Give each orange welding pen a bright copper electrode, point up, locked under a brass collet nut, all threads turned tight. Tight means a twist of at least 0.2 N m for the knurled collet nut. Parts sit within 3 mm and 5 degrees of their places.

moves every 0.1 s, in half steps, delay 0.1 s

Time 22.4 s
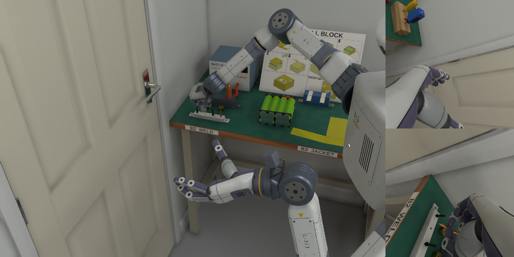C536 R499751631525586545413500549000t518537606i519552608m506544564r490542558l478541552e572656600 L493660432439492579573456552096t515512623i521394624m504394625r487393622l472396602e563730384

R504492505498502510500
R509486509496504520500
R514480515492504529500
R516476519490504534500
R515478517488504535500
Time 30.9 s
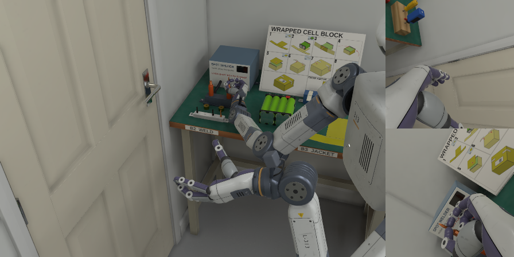C536 R527741661441482579581498559000t518537606i520552608m506544564r490542557l478541552e552735532 L493660431439492579573456552096t515512623i521394624m504394625r487393622l472396602e563730384

Rt500491501i499513500m500500502r500500502l500500502
Rt500494501m500499506r500498503l500500503
Rt499497500i498507500m500499507r500497504l500500503
Rm500500506r500498504l501498503
R500490500m500500504r500499503l501498503
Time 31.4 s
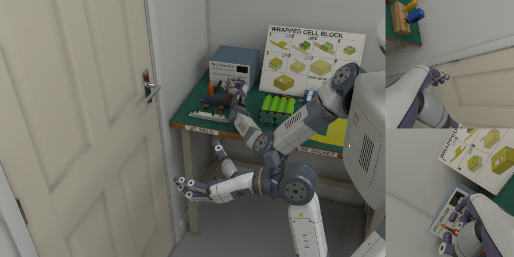C536 R527741661441482579581498559010t518529607i519564608m506543570r490540560l478541555e552735532 L493660432439492579573456552096t515512623i521394624m504394625r487393622l472396602e563730384

R500470500r500500502l501499503
R500452500r500500502l500500502
R500442500
R500442500r500500502l500500501
R500450500m500500501r500501501
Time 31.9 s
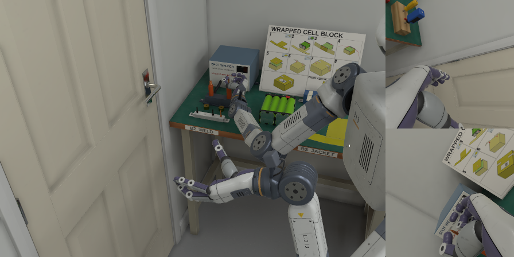C536 R527733661441482579581499559010t517529607i518565608m506543574r490539565l478539559e550733530 L493660431439492579573456552096t515512623i521394624m504394625r487393622l472396602e563730384

R500466500r500501501
hold
R500496500
hold
hold
Rt500499501i499501502
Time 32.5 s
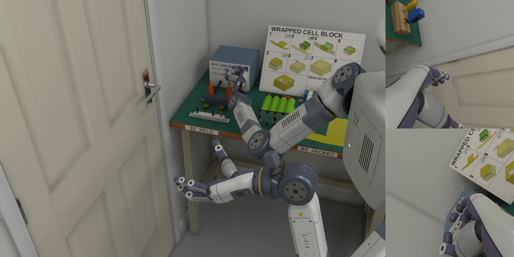C536 R527726661441482579581499559010t517529606i518565608m506543574r490540566l478539560e548731529 L493660432439492579573456552096t515512623i521394624m504394625r487393622l472396602e563730384

Rt501493509i498509511
Rt502481517i497524517
Rt499469515i498532512
Rt498469507i500525504
Rt498480500i501513499
Rt498490498i500506499
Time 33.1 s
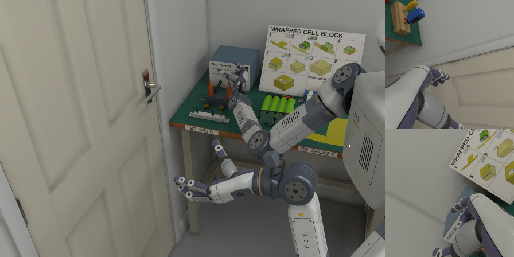C536 R527726661441482579581498559059t517497625i515600625m506543574r490540566l478539560e548731529 L493660432439492579573456552096t515512623i521394624m504394625r487393622l472396602e563730384

hold
Ri500503499
hold
R499500498501498497500t500511502i500483502
R497498495504492489500i500488502
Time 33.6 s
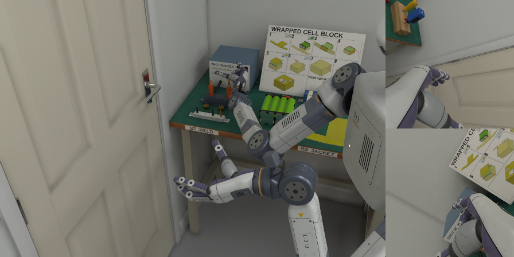C536 R527726661441482579580498559071t515488623i515605624m506543574r490540566l478539560e548731529 L493660432439492579573456552096t515512623i521394624m504394625r487393622l472396602e563730384

R496496491506486480500t500514500i500488500
R495494489508482471500t500510500i500490500
R493492486509480469500t500509500i500489500
R493492486511478468500t500512500i500489500
R493492486511478468500i500489500
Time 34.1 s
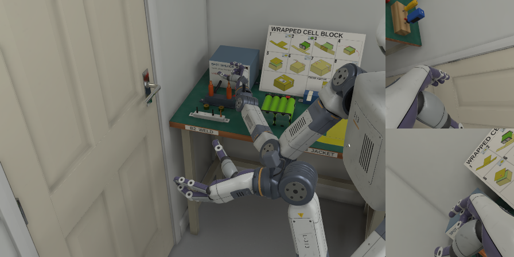C536 R525725658429492570570479569040t515508625i515582626m506543575r490540566l478539560e558740529 L493660432439492579573456552096t515512623i521394624m504394625r487393622l472396602e563730384

R494492487510478466500t500509500i500488500
R491492486510478466500t500509500i500487500
R491490486510478466500t500509500i500493500
R491492486508478467500t500511500i500493500
R493494486508480467500t500501499i500496499
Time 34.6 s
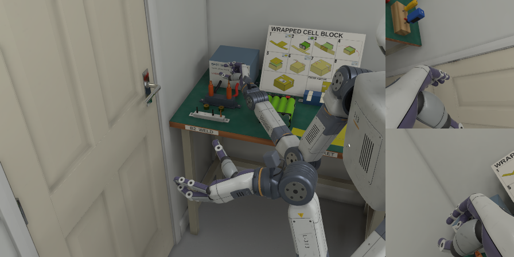C536 R522724654417509555546456577016t515523625i515566626m506543574r490540566l478539560e581751536 L493660431439492579574456552096t515512623i521394624m504394625r487393622l472396602e563730384

R493496486510480466500t500505499i501491498m500500498r500500498l501500499
R491494486510480466500t500502500i500498500m500501500r500500501l501500500
R491496486510480466500t500506499i500496499m500500499r500500499l500500499
R491498486510480466500t501507499i501496499m500500497r500500497l500500497e599476576
R493500486509480464500t500501500i500501500m500500501r500500501l500500501e596466578
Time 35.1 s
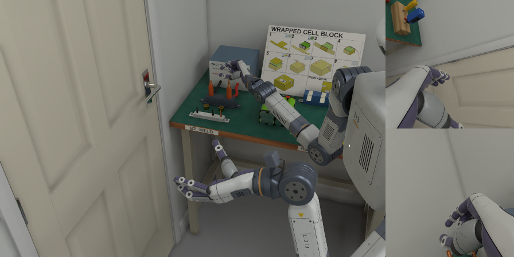C536 R520723650415530543518440578005t515530624i516558625m506544573r490540565l479539559e604752550 L493660432439492579574456552096t515512623i521394624m504394625r487393622l472396602e563730384

R493500486509482464500t500503500i500499500m499500500r500500501l501500500e586458576
R492504484509484464500t499499501i499505501m500500502r500500502l500500502e572454572
R490506485509484463500i499504501m500500501e565448571
R490506485510484462500e556442571
R493508486510486462500
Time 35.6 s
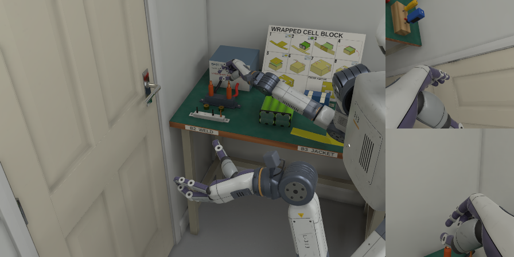C536 R518725646422553534486433573005t515532624i515561625m506544574r490540566l479539560e624742568 L493660431439492579573456552096t515512623i521394624m504394625r487393622l472396602e563730384

R495512485509486463500
R493514486509488463500
R493518486511488463500
R495520485513490463500
R495520485510492462500
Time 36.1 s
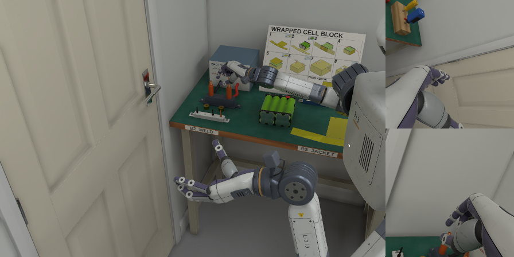C536 R517730642439573532457436564006t515531625i515561625m506544574r490540566l479539560e633727583 L493660432439492579573456552096t515512623i521394624m504394625r487393622l472396602e563730384

R495522485510492462500
R495524485510492462500
R495524485512492461500e490438545
R493524486510492462500
R493524486510490462500
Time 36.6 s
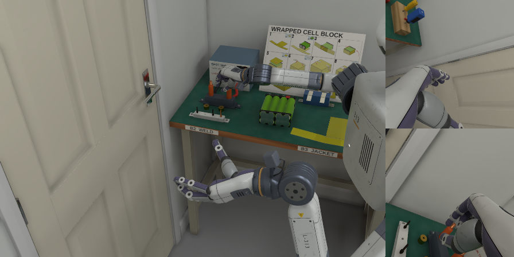C536 R517736639464586537433449554006t515531625i515561625m506544574r490540566l479539560e633714593 L493660432439492579573456552096t515512623i521394624m504394625r487393622l472396602e563730384

R495524485510490462500
R494524483512492461500
R494524483512492461500
R494526483510492462500
R495528485510492462500
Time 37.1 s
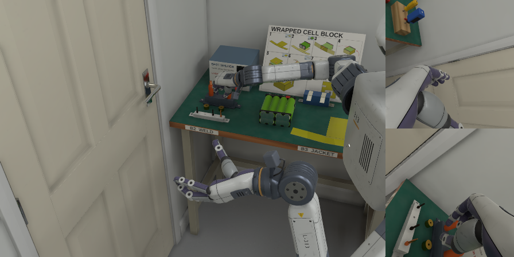C536 R517742635491590543416470545006t515531625i515561625m506544574r490540566l479539560e626701602 L493660432439492579573456552096t515512623i521394624m504394625r487393622l472396602e563730384

R492530484510492462500e443442525
R492536484510492462500e433436523
R492546484510492462500
R496550487508494470500
R497548493505496482500
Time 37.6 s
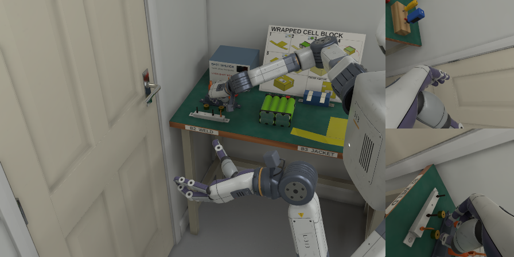C536 R516752631516584551407495537006t515531625i515561625m506544574r490540566l479539560e611687608 L493660432439492579573456552096t515512623i521394624m504394625r487393622l472396602e563730384

R501544497
R501538497
R500528500500500500500
hold
hold
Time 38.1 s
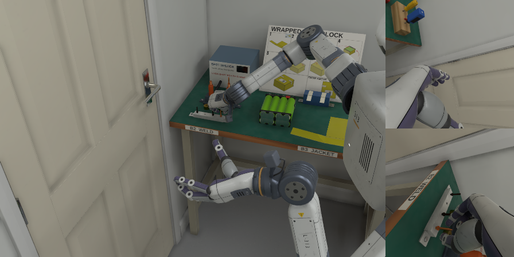C536 R516761631520582553407500536006t515531625i515561625m506544574r490540566l479539560e599677608 L493660432439492579573456552096t515512623i521394624m504394625r487393622l472396602e563730384

hold
hold
R500500500t500506500i500495500
hold
Rt500506500i501494500
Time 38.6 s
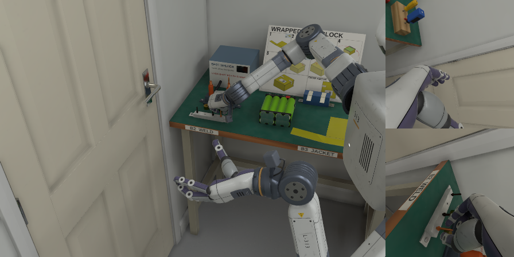C536 R516761631520583553407500536002t515534625i516559626m506544574r490540566l479539560e599676608 L493660432439492579573456552096t515512623i521394624m504394625r487393622l472396602e563730384

Rt500505500i501494500
Rt500505500i501494500
Rt501503499i501496499
Rt501504498i501496498m500500498r500501498l500500498
Ri500498498m500500497r500500497
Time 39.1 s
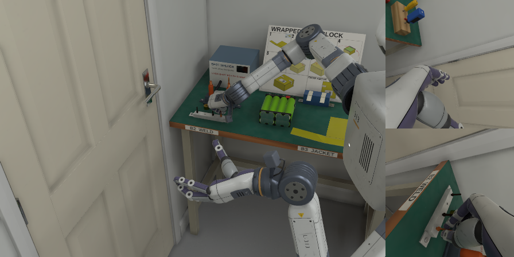C536 R516761631520582553407499536000t515537625i517553626m506544574r490540566l479539560e599676608 L493660431439492579573456552096t515512623i521394624m504394625r487393622l472396602e563730384

Ri500499499m500500497r500500497l501500497
Rm500500497r500500498
hold
hold
R500492500
R500482500
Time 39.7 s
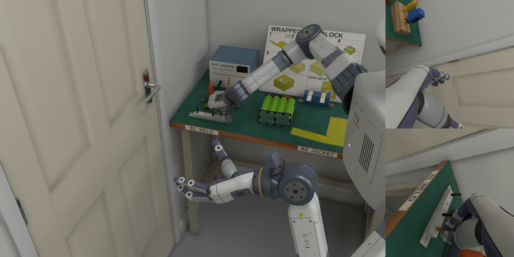C536 R516761631520582553407499536000t515536625i517552626m506544570r490540562l479539556e599676608 L493660431439492579573456552096t515512623i521394624m504394625r487393622l472396602e563730384

R500474500
R500472500
R500472500
R500474500
R500484500
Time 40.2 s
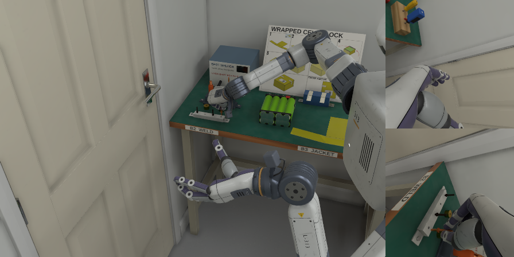C536 R516756631520583553407499536000t515536625i517552626m506544570r490540562l479539556e605682608 L493660432439492579573456552096t515512623i521394624m504394625r487393622l472396602e563730384

hold
hold
hold
R495484513500498500500
R492468530501496502500
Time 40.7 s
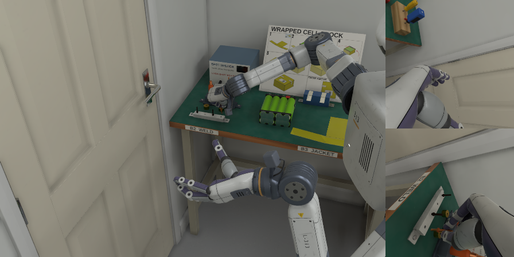C536 R516753631520582553407500536000t515536625i517552626m506544570r490540562l479539556e606683608 L493660432439492579573456552096t515512623i521394624m504394625r487393622l472396602e563730384

R490454547502496504500
R488446557502496504500
R485440561502496504500
R485438561502494504500e504500500
R485438561503494505500e503494501
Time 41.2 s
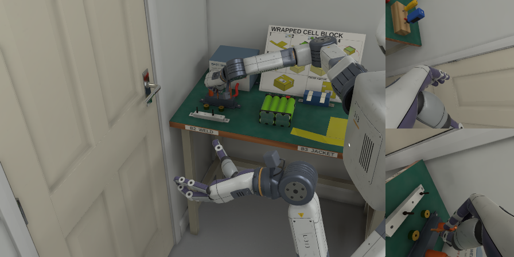C536 R513740644516582554405497532000t515536625i517552626m506544570r490540562l479539556e610686608 L493660432439492579573456552096t515512623i521394624m504394625r487393622l472396602e563730384

R486438562503494505500
R484446568502494504500t502506498i500500499r500501499
R483458570502494504500
R482482569502496504500
R485504561502496504500
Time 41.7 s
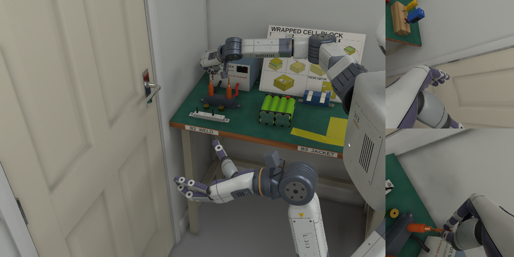C536 R509727660510582556404493527000t515536625i517552626m506544570r490541562l479539556e608683608 L493660431439492579573456552096t515512623i521394624m504394625r487393622l472396602e563730384

R492520539
R496526515
R501520502
hold
hold
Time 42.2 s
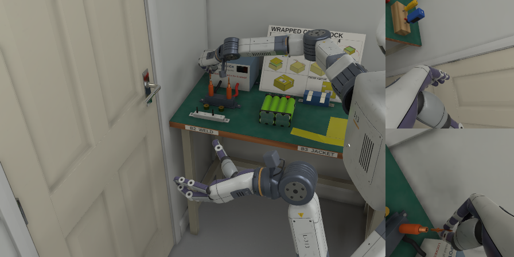C536 R507732667508582557404492526000t516536625i517552626m506544570r490541562l479539556e603679609 L493660432439492579573456552096t515512623i521394624m504394625r487393622l472396602e563730384

hold
R497504499
R497506499
R498508501
R500510500
R500512500
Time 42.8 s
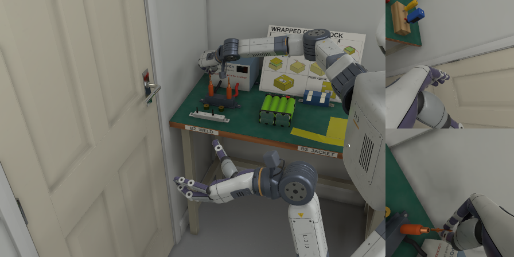C536 R507732667508582557404492526000t516536625i517552626m506544570r490541562l479539556e603679609 L493660432439492579573456552096t515512623i521394624m504394625r487393622l472396602e563730384

R500512500
R500512500
R500514500
R500516500
R500516500
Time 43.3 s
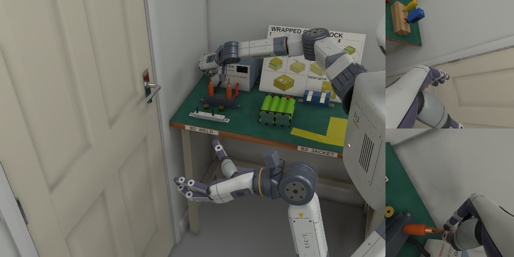C536 R507736667508582557404492526000t516536625i517552626m506544570r490541562l479539556e602679609 L493660432439492579573456552096t515512623i521394624m504394625r487393622l472396602e563730384

hold
hold
hold
Rt501503499
Rt499500500
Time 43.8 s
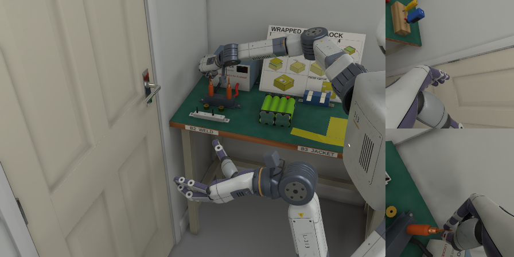C536 R507738667508582557404492526000t516536625i517552626m506544570r490541562l479539556e602678609 L493660432439492579573456552096t515512623i521394624m504394625r487393622l472396602e563730384

Rt500498500i500502501
Rt500497500i499505501
Rt501493499i498517501m500500501r500500501l500500501
Rt500493499m500500503r500500502l500500502
Rt500498500i499507499m500500504r500499503
